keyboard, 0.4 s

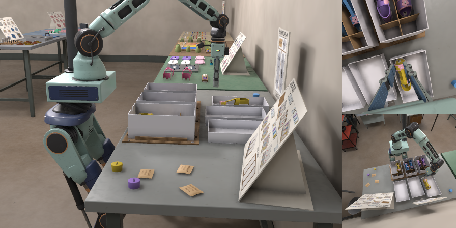R 215 388 1819, -1 100 -1, 9 1 100, 28. Base. Camera 524, 0 29 96, 100 0 0

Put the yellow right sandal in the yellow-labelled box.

> d63 f15 s5
